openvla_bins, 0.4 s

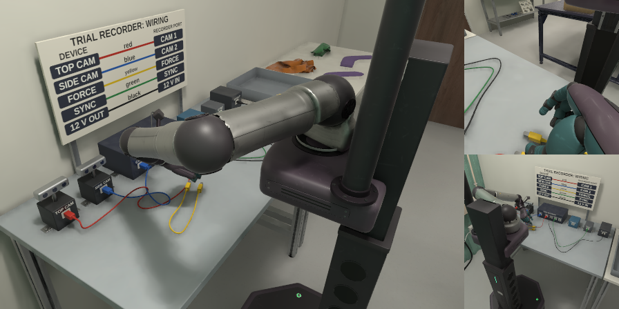R -115 44 1062, 6 37 93, 99 10 -10, 29, tips 15 16 124, 16 77 125, 6 43 75, -10 40 66, -21 39 59. Base. Camera 1502, 3 -84 -54

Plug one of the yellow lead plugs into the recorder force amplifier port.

129 128 128 128 128 128 79 128 128 128 128 128 128 128 128 128 128 128 128 128 128 128 140 153 128
